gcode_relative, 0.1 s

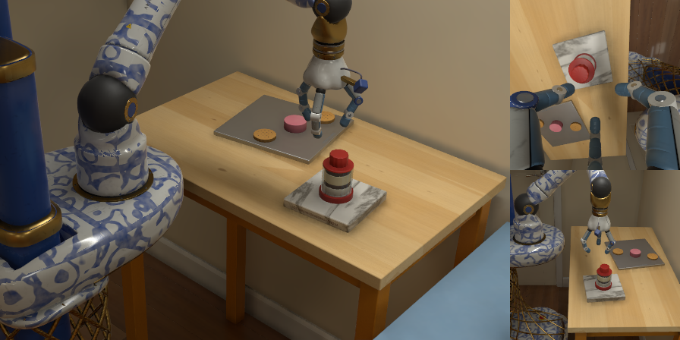R 380 -271 194, 1 0 -100, -80 61 0, 66, tips 0 -42 143, 36 20 143, -35 21 143. Base. Camera -833 -1160 983, 64 57 -52, 67 -74 2

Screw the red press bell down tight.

G91 G1 X-1.0 Y0.9 Z1.2 A0.0 B-0.1 C0.7 S66.1
